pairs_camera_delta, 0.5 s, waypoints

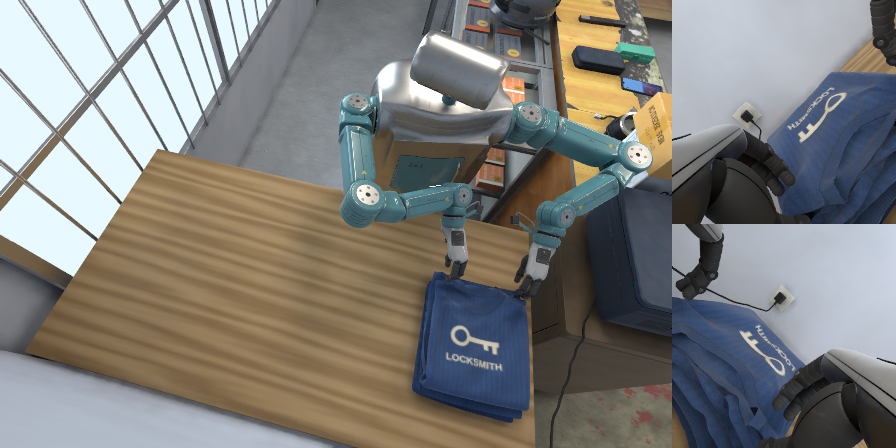R 332 133 1017, -4 71 71, 1 71 -71, 30, tips 15 24 125, 21 70 126, 4 70 125. L 524 176 1001, -11 70 71, 25 -67 70, 31, tips 15 -24 124, 21 -70 125, 4 -70 125. Base. Camera 1045, 4 -49 -87

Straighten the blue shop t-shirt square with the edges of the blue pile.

R: position x=-11 y=+44 z=+21 rotation rx=+3.5 ry=+2.4 rz=+4.0 grip=+1 thumb thumb_x=+0 thumb_y=+0 thumb_z=+0 index index_x=+0 index_y=+1 index_z=+0 middle middle_x=+0 middle_y=+0 middle_z=+0 | L: position x=-9 y=+43 z=+21 rotation rx=+3.6 ry=+0.9 rz=-0.3 grip=+1 thumb thumb_x=+0 thumb_y=+0 thumb_z=+0 middle middle_x=+0 middle_y=-1 middle_z=+0 | base forward=+0 left=+0 turn_left=+0.0
